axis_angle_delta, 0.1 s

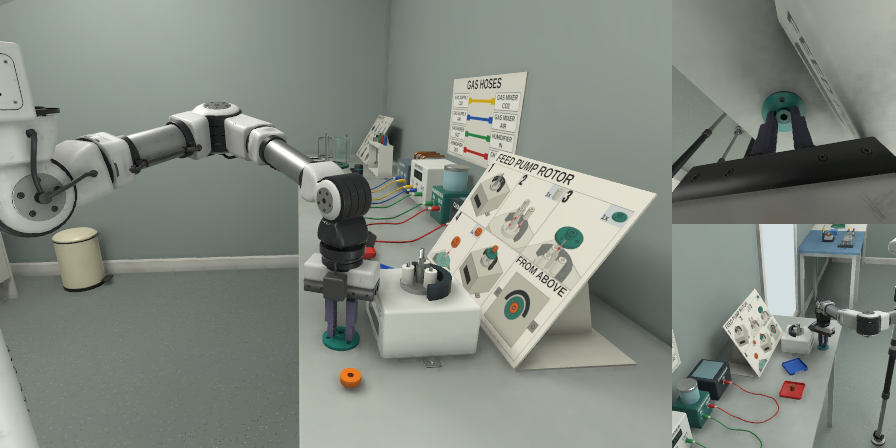R 492 -352 19, 0 0 -100, 19 -98 0, 19. Camera 4 -609 382, 83 46 -31, 48 -88 1

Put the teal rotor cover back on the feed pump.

position: 0.0 0.0 1.6; gripper: 0.0
